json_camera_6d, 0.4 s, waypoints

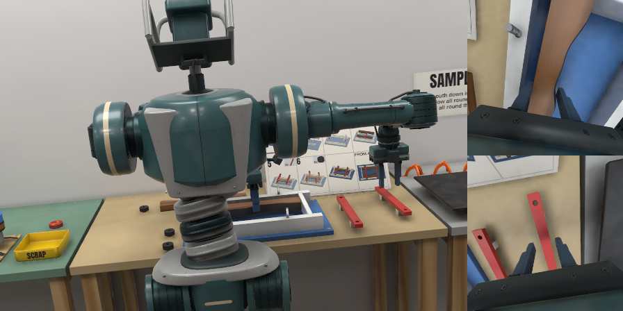R 489 85 1708, 9 96 26, 99 -11 7, 40. L 68 155 1697, 10 96 26, 6 25 -97, 47. Base. Camera 1550, -9 -96 -26
{"right": {"position": [0.489, 0.085, 1.708], "rotation": [-0.101, -0.253, 0.962, 0.991, -0.115, 0.073], "gripper": 0.040}, "left": {"position": [0.068, 0.155, 1.697], "rotation": [0.993, -0.109, 0.034, 0.061, 0.252, -0.966], "gripper": 0.047}, "base": [0.000, 0.000, 0.000]}

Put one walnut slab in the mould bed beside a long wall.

{"right": {"position": [0.489, 0.085, 1.708], "rotation": [-0.101, -0.253, 0.962, 0.991, -0.115, 0.073], "gripper": 0.040}, "left": {"position": [0.069, 0.169, 1.701], "rotation": [0.994, -0.108, 0.034, 0.061, 0.253, -0.965], "gripper": 0.038}, "base": [0.000, 0.000, 0.000]}
